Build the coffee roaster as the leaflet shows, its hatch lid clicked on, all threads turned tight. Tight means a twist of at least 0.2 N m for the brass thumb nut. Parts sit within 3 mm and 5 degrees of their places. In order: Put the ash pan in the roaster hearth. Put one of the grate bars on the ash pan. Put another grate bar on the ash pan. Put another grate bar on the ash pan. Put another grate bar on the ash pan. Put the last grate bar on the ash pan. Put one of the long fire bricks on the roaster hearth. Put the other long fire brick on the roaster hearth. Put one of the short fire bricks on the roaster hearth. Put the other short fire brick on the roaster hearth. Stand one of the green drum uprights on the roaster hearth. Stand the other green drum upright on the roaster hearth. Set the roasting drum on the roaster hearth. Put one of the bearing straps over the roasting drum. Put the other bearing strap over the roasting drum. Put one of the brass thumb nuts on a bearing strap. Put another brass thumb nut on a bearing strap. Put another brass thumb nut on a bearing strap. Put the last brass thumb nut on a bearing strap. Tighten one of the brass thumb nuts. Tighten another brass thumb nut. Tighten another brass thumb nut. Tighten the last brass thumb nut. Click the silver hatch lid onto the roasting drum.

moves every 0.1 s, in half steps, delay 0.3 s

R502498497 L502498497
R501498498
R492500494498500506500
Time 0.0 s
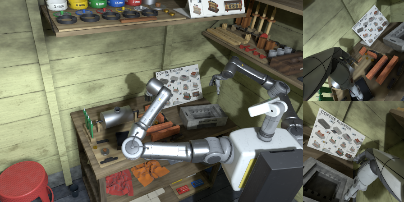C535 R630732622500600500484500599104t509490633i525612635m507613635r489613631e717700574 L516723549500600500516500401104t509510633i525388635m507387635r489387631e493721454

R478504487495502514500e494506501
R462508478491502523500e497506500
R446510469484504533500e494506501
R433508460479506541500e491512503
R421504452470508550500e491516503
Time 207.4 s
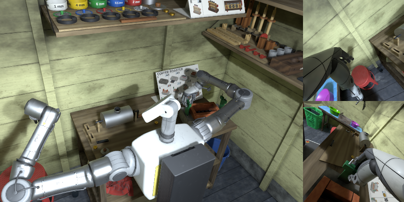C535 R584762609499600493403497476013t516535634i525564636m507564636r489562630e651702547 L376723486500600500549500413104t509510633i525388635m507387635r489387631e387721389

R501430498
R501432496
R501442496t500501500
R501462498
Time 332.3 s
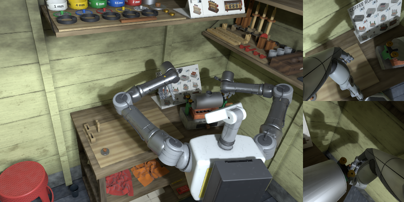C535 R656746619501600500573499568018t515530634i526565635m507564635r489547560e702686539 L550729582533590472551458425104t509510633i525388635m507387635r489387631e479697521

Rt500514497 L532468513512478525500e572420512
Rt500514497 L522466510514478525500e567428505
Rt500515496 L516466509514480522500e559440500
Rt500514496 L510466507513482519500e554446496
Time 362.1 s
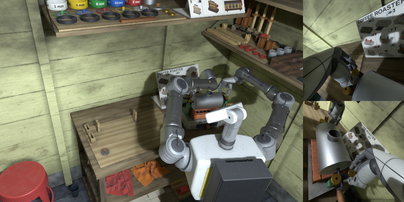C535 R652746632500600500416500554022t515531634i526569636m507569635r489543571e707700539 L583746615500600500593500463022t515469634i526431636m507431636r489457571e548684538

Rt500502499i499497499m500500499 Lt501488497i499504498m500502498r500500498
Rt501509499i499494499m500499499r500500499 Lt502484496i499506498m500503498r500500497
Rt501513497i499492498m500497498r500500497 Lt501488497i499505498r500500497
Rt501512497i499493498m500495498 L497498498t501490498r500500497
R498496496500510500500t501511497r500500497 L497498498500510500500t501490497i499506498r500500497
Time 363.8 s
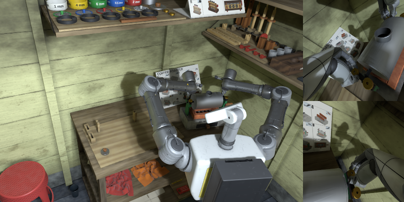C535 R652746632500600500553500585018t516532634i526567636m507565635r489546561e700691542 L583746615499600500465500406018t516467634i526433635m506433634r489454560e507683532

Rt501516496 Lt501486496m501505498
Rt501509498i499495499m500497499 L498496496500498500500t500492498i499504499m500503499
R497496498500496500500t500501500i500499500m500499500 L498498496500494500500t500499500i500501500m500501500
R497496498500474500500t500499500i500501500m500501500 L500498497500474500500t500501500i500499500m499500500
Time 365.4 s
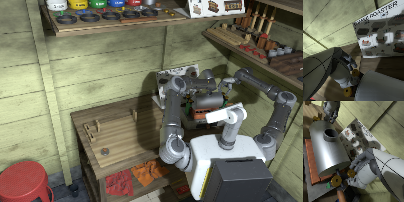C535 R652746632501600500418500558029t515528634i526573636m506573635r489545565e708697538 L583746615501600501592500460028t515472634i526427636m506428635r489454565e544683537

R500498497500500500500r500500502
Lr500500502
Rt500502500i500496499m500499500 Lt500499500i500503499m500501500
Rt501506500i500493499m500495500 Lt501496500i500506499m500504500
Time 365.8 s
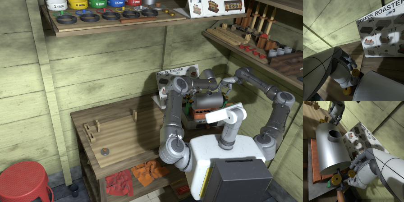C535 R652746632500600500416500555029t515528634i526573636m507573635r489543570e707698539 L583746615500600500593500463028t515471634i526427636m507427635r489456570e547684538

Li500506500
Rt501505500i499495500m500495500 Lt500501500m500505500
Rt500500499i499501500m500495500 Li500499500m500505500
Rt500502500i499499500m500499500 Lm500505500
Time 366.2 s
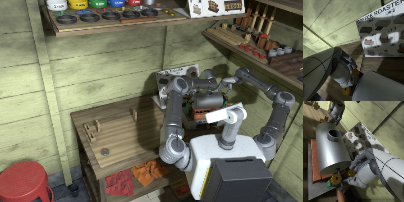C535 R652746632500600500416500555021t515531635i526569635m507569635r489544571e707699539 L583746615500600500593500463022t515470634i526432635m507430635r489456571e548684538

Rt501508498i499496499m500498499r500500499 Lt500499500i500501500m499500500
Rt501514497i499494498m499497498r500500497 Lt501494499i499504499m500501499
R498496496500504500500t501512497 L500498497500504500500t501492498i499505499m500502498r500500497
R498496499500536500500t501512497r500500497 L498498499500534500500t500493499
R497496498500574500500t501511497r500500497e519468479 L497498498500572500500t500493499i500505499m500503499r500500497e426474495
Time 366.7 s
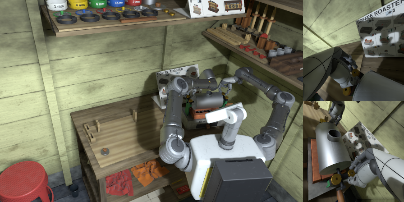C535 R652746632500600500416500555020t515532635i525568636m507567635r489544571e707699539 L583746615500600500593500463023t515471634i526432635m507433636r489456571e548684538

R495496494501592498500t501512497i499494499m500496499r500500497 L496496495501592498500t500491498m500504499r500500497
R495496494501594498500t501514496i499493498m500496498r500500497 L496496495500596497500t501489498i499505499r500500497
R496498499502596501500t501515496i499491498m500495498r500501497 L497498498500598497500t501488497i499506498m500506498r500500497
R497498500503602500500t501515496r500501497 L500498497501602498500t501488497i498508498m499507497r500499497e404510487
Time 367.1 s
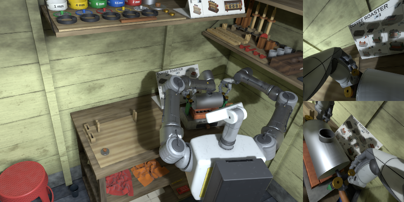C535 R652746632500600499441501581019t516533634i525568635m506567635r489544567e711693535 L583746615499600500574501433020t515469634i526433635m507433635r489456568e534679536

R497496498501604498500t501515496r500501497 L498498496501604498500t501488496r500499497
R497496498501604498500t501515495r500501497e429490543 L498498496500606497500t501488496r500499497
R498496499501582498500t501515495 L497498498500582497500t500488497r500499497
R498496499501540498500t501515495r500501498 L497498498501540498500t500488497
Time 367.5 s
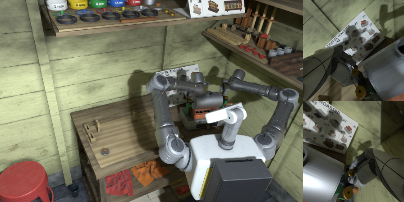C535 R652746632500600499512501599018t516533635i526568636m506567635r489545563e706690538 L583746615499600500509500400019t515468634i526433635m506434635r489456564e513680533

R500496497500512497500t501516495r500501499 L500496497t500488497r500499499
Rt501516495 Lt500488497m500505498r500499499
Rt501515495 Lt500488497
Rt501515495 Lt500488497
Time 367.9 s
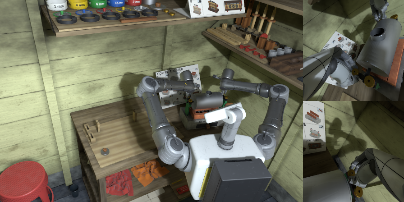C535 R652746632499600500555500583018t516533634i526567636m506566635r489546560e698689542 L583746615499600500462500407018t515468634i526433636m506434635r489454561e507683532

Rt501515495 Lt500488497
R497492498t501515496 L497496493t500488497
Rt500515496 Lt500488497
Rt500515496 Lt500488497
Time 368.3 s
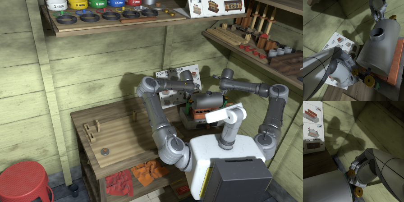C535 R652746632500600500556500583018t516533634i526567636m506566635r489546560e698689542 L583746615499600500463500407019t515468634i526433636m506434635r489454560e507683532

Rt500516496 Lt499488497
Rt500516495 Lt499488497
Rt500514496i499493498m500496499 Lt499489497i499507498
R498494496500496500500t500506498i499497499m500498499 L498496496500498500500t500495499i500503499m500502499
R497494498500492500500t500499500i499500500m500500499 L498496496500492500500t500501500i500499500m500499500
R497494498500464500500i500501500m500501500 L498498496500464500500e524490504
R498496496500426500500 L498498496500426500500t500501500
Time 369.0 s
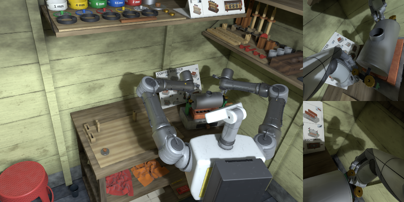C535 R652746632500600500555500583018t516533634i526568636m506566635r489546560e698689542 L583746615499600500463500407019t515468634i526433636m506434635r489454560e506683532

R502498494499404502500t500500499i501501500m500501500 L501498496500404500500t500501500i500499500m500499500
R504500498499398502500t500499500i500502500m500502500e546512473 L502498497500398500500t500502500i499499500m500498500e592488518
R501502498500400503500t499497500i500504500m500505500 L498498499502400501500t500503500i499497500m500497500
R498500499500404503500t499497500m500504500 L497498498500404503500t500502500m500498499
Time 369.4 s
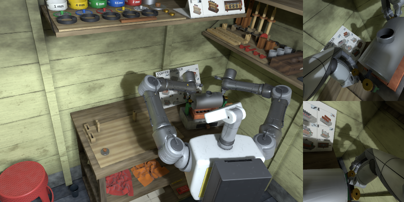C535 R651746632501600499520501598022t515530635i526569636m506568635r489546560e707690537 L583746615500600500500500400022t515469634i526431636m506432635r489454560e515680533

R497498498502406501500t500498500i500503500r500499502 L497500498499406502500
R497498498502406501500t500500499r500499505e478546528 L498500499499406502500i500498500m500499500r500502504e620528513
R498500496499422502500t500501500r500497507 L498498496500422503500r500501506
R496502495498456503500r500498507 L501498496500458503500t500499500r500501506
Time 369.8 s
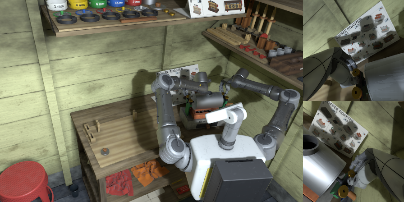C535 R652746632501600499457501590028t515528634i526572636m506572635r489546560e711692535 L583746615501600500561500421027t515472634i525429636m506429635r489454560e530679536

R495498494t500501500m500501500r500499505 Lr500501504
Rr500500504 Lm501499500r500501504
Lr500501504
hold
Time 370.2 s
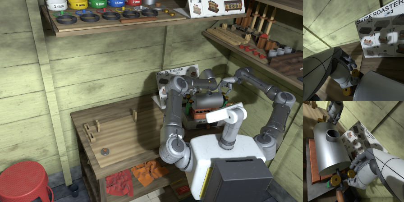C535 R652746632500600500417500555029t515528634i526573636m506572635r489544567e707699539 L583746615500600500593500463029t515472634i525427636m506428635r489455565e547683537

L500498497
R501502498 L500500497r500500501
R501502498 L498500499
hold
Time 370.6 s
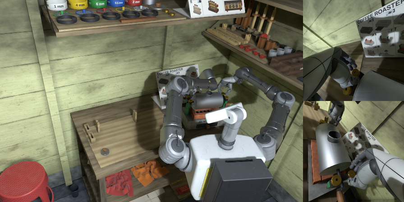C535 R652746632500600500416500555029t515528634i526573636m506573635r489544571e707699539 L583746615500600500593500463029t515472634i525427636m507427635r489456570e548683537

hold
hold
hold
Rt500502500i500496499m500499500 Lt500497500i501505499m500502500
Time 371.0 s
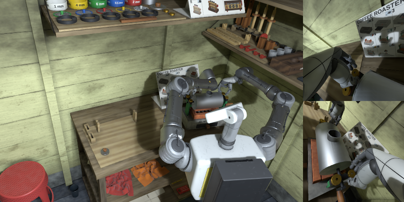C535 R652746632500600500416500555029t515528634i526573636m506573635r489544571e707699539 L583746615500600500593500463029t515472634i525427636m507427635r489456571e548684537

Rt501504500i500493499m500496500 Lt501495500i501507499m500505500
Ri500494500 L498498496500498500500
Rt501504500i500496500m500496500 Lt500501500i500505500m500505500
Rt500499500i499501500m500496500 Li499504500m500505500
Rm500496500 Lt501495499i499501500m500501500
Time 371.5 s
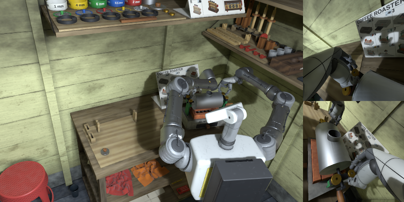C535 R652746632500600500416500555023t515531634i526569635m506571635r489544571e707699539 L583746615500600500593500463022t515469634i526432635m507430635r489456571e548684537

Rm500496501 Lt501487497i499502499m500502498r500500498
Ri500501500m500496500 Lt502482495i499504498m499504497r500500497
Rt500504499i500498499m500499499 Lt501484496m499506497r500500497
Rt501507499i500496499m500498498r500500497 Lt501486496i499507498r500500497
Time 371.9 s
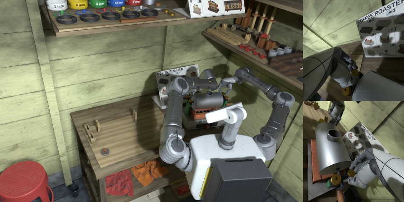C535 R652746632500600500416500555022t515530634i525569635m506567635r489544571e707699539 L583746615500600500593500464021t515471634i526434636m507433636r489456571e548684537

R498498496501512498500 L498496496500512500500t501486496m500507498r500500497
R500496497501548498500t500506499m500497499r500500497 L497496498500548500500t501486496r500500497
R498496496500580500500t500508498i499496499m500496498r500500497 L495496497501580498500t501486496r500499497
R495496494500592500500t500509497r500500497 L495498494501592498500t501486496r500499497e401480492
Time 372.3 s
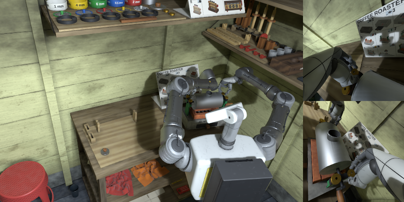C535 R652747632500600500417500556020t515532634i525569635m506566635r489544569e708699538 L583747615500600500593500462018t516467634i526434635m506432635r489456567e547683537

R493498495501594498500t501511497i499494499m500495498r500501497 L495498497500596500500t501486496r500499497e405492490
R497498498503598500500t501512497i499493498m500494498r500501497 L498498499498600499500t500486496r500499497
R497498498503602500500t501512497r500501497 L500498497500602497500t500486496e407514486
R496496499501604498500t501513497i499493498r500501497 L497498498500604497500t500486496r500499499
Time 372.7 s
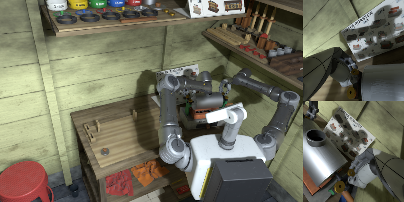C535 R652747632500600499461501592019t516533634i525569635m506566635r489544565e711693535 L583747615499600500557501418018t516467634i526434635m507432635r489455563e527678535

R496496499501602498500t501514496 L497498498500602497500t500486496r500499499
R496496499501570498500t501514496r500501498 L497496498501570496500t500487496
R497496498501528498500t501514496r500501499 L497496498502528497500t500486496
Rt501514496r500501499 L500496497501506498500t500486496
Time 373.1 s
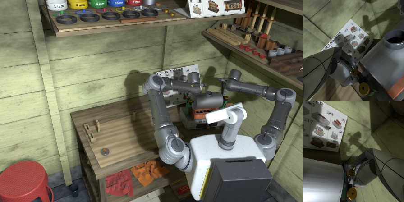C535 R652747632500600499527501596018t516532634i525567635m507565635r489545562e705691538 L583747615498600500493499400018t516467634i526434635m507432635r489454561e513680533

Rt501514496 Lt500486496
Rt500509498i499496499m500497499 Lt500487496i499506498
R497496498498498499500t500504499i500498499m500499499 L497496498500498500500t500494499i499503499m500503499e510494502
R497496498498494499500t500500499i500499500m500500499 L497496498500494500500t500501500i500499500m500500501e510496502
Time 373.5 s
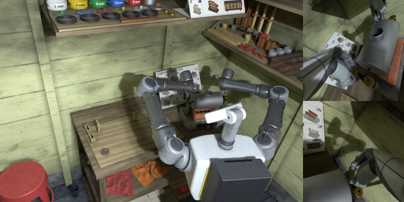C535 R652747632500600500555500584018t516532634i526568635m507565635r489546560e699692542 L583747615500600500463500407018t516467634i526434635m507432635r489453560e506683532

R498498496500466500500t500499500i500501500m500501500 L498498496500468500500m500499500e521492505
R498498496500428500500 L498498496500428500500i500499500
R501498496500406500500i500502500m500501500e552504468 L502498497500404500500t500500499i500499500m500499499
R502498497500400503500t500499500i500502500m500502500 L502500497500398500500t500501500i500499500m500498500
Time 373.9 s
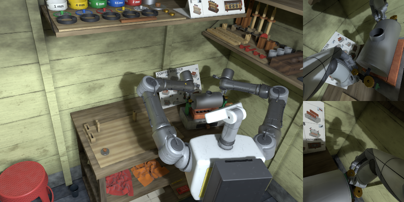C535 R652746632500600500553500585020t515531634i526568635m507565635r489546560e699691542 L583746615500600500465500406020t515469634i526434635m507432636r489453560e507682532

R501498498500400503500t500498500i500503500m500504500 L498498499500400503500t500503500i500497500m500497500
R498498499502402501500 L497498498500404503500m500497500e608504517
R498496499502406501500t500499500m500503500r500499502 L498498496499406502500t500501500i500497500r500501502
R497496498499408502500m500503500r500499506 L498498496499408502500r500501506
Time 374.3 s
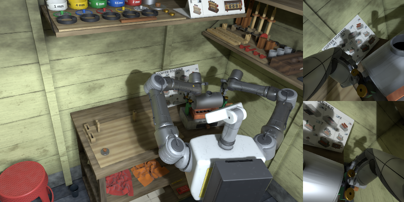C535 R652747632501600499493501600023t515530634i526570635m507567635r489546560e709692536 L583746615501600500527500404023t515470634i526431635m507430635r489453560e519679534

R495496497499418502500 L501500496499420502500r500501506
R495498497500452503500i500501500r500499506 L501502496499454502500r500501506
Rr500499505 L498500496500484503500r500502505
R495494494500498500500r500498504 Lr500502504
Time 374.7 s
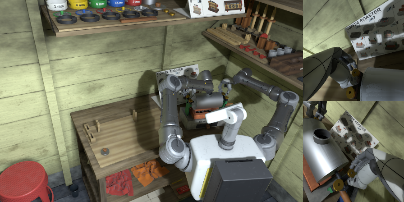C535 R652746632501600500430501571028t515528634i526572635m507571635r489545562e710696536 L583746615501600500583499445028t515472634i526428636m507427635r489454562e540681537

Rr500499503 Lr500501503
R498498496
Rt500501500 Li500501500m500501500r500500501
Rt501504500i500496500m500497500 Lt501497500i500505500m500504500
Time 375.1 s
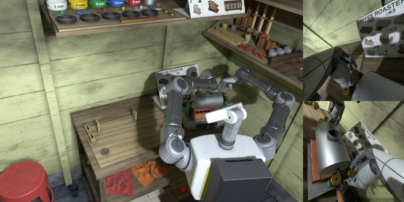C535 R652746632500600500416500555029t515528634i526573635m507573635r489544570e707699539 L583746615500600500593500464028t515472634i526428636m507427635r489457570e548684538

Rt501505500i500495500m500496500 Lt501496500i500506500m500505500
Rm500496500 Li500506500m500505500
Rt501504500i500495500m500496500 Lt501496500i500506500m500505500
Rt500499500i500499500m500496500 Lt500499499i499502499m500501499
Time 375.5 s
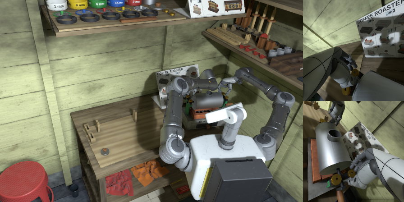C535 R652747632500600500416500555025t515530634i526571635m507571635r489544571e707699539 L583747615499600500593501463025t515470634i526430636m507429635r489457571e548684538

Rm500496501 Lt500493498i499503498m500503498r500500499
Rt500503499i500498499m501500500 Lt501487496i498505497m500505497r500500497
Rt501510498i499495499m500499499r500500499 Lt501485496i499506498m500506498
Rt501513497i499494499m500497498r500500497 Lt501486497r500500497
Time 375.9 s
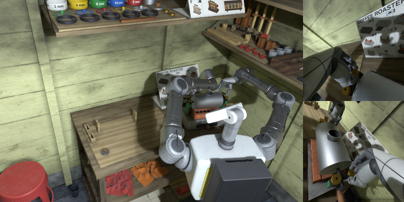C535 R652746632500600500416500555021t515530635i526568636m507567636r489544571e707699539 L583747615500600500593501463021t515469634i526434635m507432635r489457571e548684538

Rt501512497m499496498 L496496495500502500500t501487497r500500497
R500496497500528500500t501511497i499493498m500495498r500500497 L498496496500528500500t501488497i499507498r500500497e477488498
R500498497498568499500t501511498r500500497 L497496498500566500500t501488497r500500497
R496496495501588498500t501512497i499492498r500500497 L496496495498588499500t501488496r500499497
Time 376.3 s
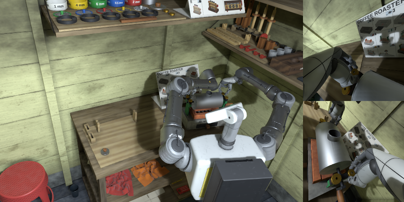C535 R652746632500600500416500555019t516533634i526568636m507567635r489544569e707699539 L583747615499600500593501463019t516467634i526433635m507432635r489457567e548684538

R493496495503592500500t501513497m499495498r500501497 L493498495500594497500t501488496r500499497e402486490
R495498497502596501500t501515496i498491498m499494498r500501497 L497498498500598497500t501488496r500499497e400496486
R497498498500600500500t501515495i498492497r500501497 L500496497500602497500t501488496r500499498
R498498499501602498500t501515496r500501497e448488532 L500496497500604497500t500488497e409518488
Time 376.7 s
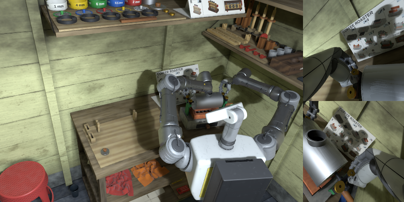C535 R652746632500600499453501588018t516532634i526568636m507566635r489544565e711694535 L583747615499600499564500423018t516467634i526434635m507432635r489456564e535680537

R496498499501604498500t501515496 L498498496501606498500t500488497r500498499
R497496498501588498500t501515496m500496498r500501498 L497496498502588497500t500488497
R497496498500548497500t501515496r500501499 L496496499502548497500t500488497
R500496497500516497500t501515496 Lt500487496i499506498
